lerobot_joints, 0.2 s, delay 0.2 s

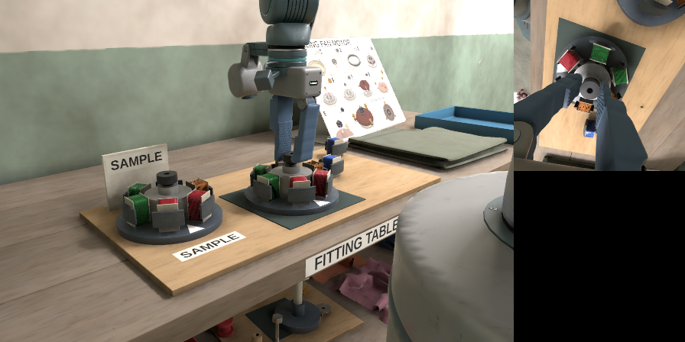R joints 17 38 109 2 33 69, 526 -147 89, 0 2 -100, 100 3 0, 29. Torso joints 250. Camera -17 343 292, 75 -59 -31, -62 -78 -1
{"j1.pos": 17.0, "j2.pos": 37.8, "j3.pos": 109.4, "j4.pos": 2.0, "j5.pos": 32.9, "j6.pos": 69.5, "grip.pos": 32, "t1.pos": 250.3}

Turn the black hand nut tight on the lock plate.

{"j1.pos": 18.1, "j2.pos": 37.7, "j3.pos": 109.8, "j4.pos": 0.9, "j5.pos": 32.3, "j6.pos": 123.9, "grip.pos": 22, "t1.pos": 250.2}
